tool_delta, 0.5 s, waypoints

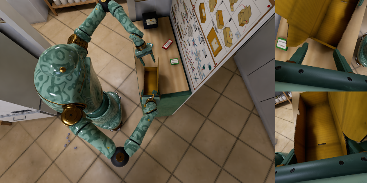R 27 883 326, 1 59 81, 100 1 -3, 99. L 22 811 523, 36 86 -37, -93 33 -16, 68. Base. Camera 911, -7 93 35, 100 7 0

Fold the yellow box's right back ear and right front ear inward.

R499500500500500500498 L442492526463554503542
